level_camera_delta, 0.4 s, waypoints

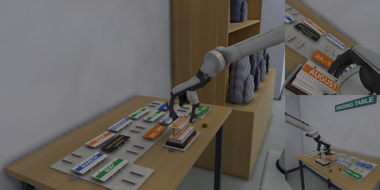R 157 449 1083, -1 100 -2, -85 0 52, 54, tips 21 28 177, 33 103 178, 9 104 178, -14 61 79, -31 60 72. Base. Camera 542, -1 30 95, 100 5 0

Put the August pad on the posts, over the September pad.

R501525500500500500485t501507499i500496499m500497500r500500500l501499501 B500500500
